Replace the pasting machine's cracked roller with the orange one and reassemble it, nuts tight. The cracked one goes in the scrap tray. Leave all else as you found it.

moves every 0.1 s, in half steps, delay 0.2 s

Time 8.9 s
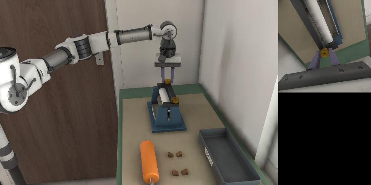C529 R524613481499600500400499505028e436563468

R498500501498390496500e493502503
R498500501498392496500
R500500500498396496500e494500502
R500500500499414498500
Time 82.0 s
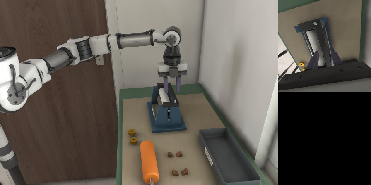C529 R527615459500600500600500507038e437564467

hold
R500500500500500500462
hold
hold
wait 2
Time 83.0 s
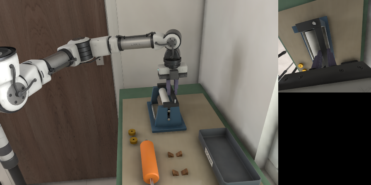C529 R527616459500600500600500507017e437565467

R498468501e504478498
R500454500e501472497
R496452500
R472452500
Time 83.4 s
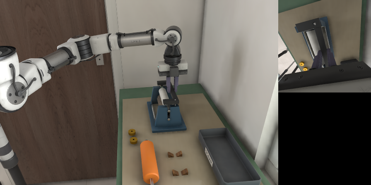C529 R527612459500600500600500507017e438563467

R445458503
R422474504e425488524
R405492506
R397500507
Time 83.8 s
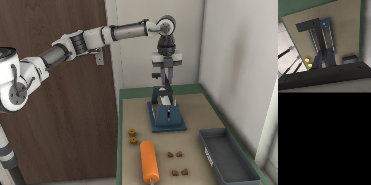C529 R519603459500600500600500506017e432559469

R396506505499498503500e401508516
R400522504498498505500e411512510
R411542504499500509500e427522506
R437568504499500513500e456528503
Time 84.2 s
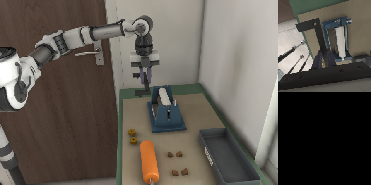C529 R497603461500600500600500507017e412559473

R462590502498500516500e486536502
R481600501499500518500
R492598501500500517500
R494588500500500515500e525532498
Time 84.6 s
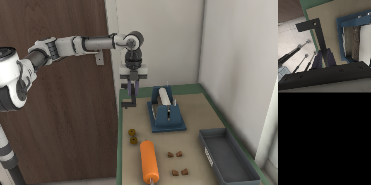C529 R485619461490600499599510507017e402566474

R496574502498500512500e521524498
R498550501499500507500
R500532500502500504500
R500522500
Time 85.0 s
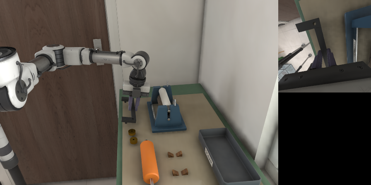C529 R484637461480598498598520507017e406573474

R500516500500500500517
R500510500
hold
hold
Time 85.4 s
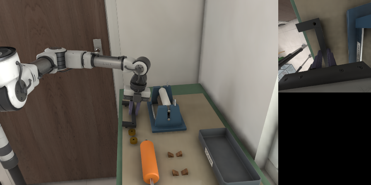C529 R484641461479598498597521507017e407576473

hold
hold
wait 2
R503484501
R506466500
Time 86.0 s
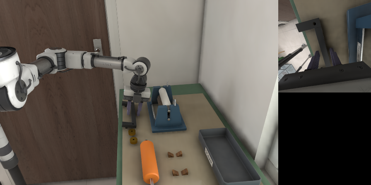C529 R484641461479598498597521507034e407576473

R508444499500500494500
R511424500501500487500e482466503
R513412501501500480500e477460503
R521410498502500478518
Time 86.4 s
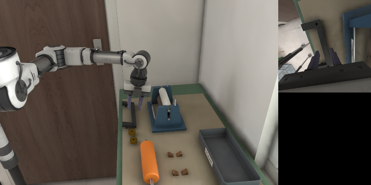C529 R485632461482598499598518507034e407573474

R543422495501500480500
R569438494500500485500
R585466491501500491500
R594486492500500496500e582488490
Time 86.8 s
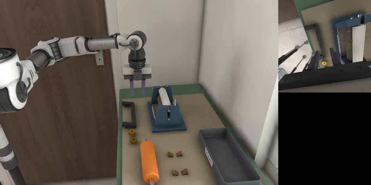C529 R493614461497600500600503507037e405566474

R591496491e583486486
R581498493
R561500495
R540500497
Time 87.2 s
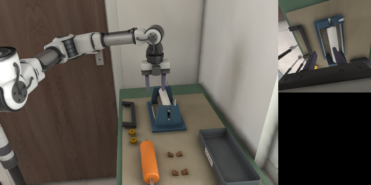C529 R512611459499600500600501507052e421563472

R519500499
hold
hold
hold
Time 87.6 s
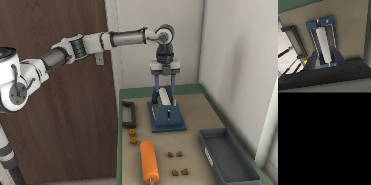C529 R519611458499600500600501507052e431563469

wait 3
R500518500
R500536500502502499500
R499548503
R501548502e496518502
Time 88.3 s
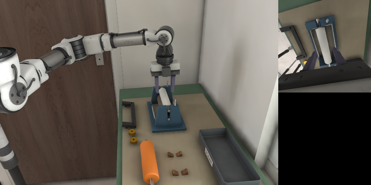C529 R519614458500600500600500507052e431564470

R500542500
R500530500
R498516501
hold
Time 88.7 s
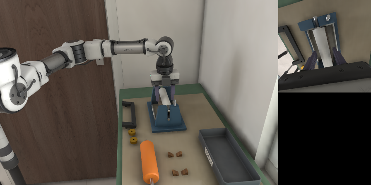C529 R519623458500600500600500506052e430568470

R500500500
R502500499499500498468
hold
hold
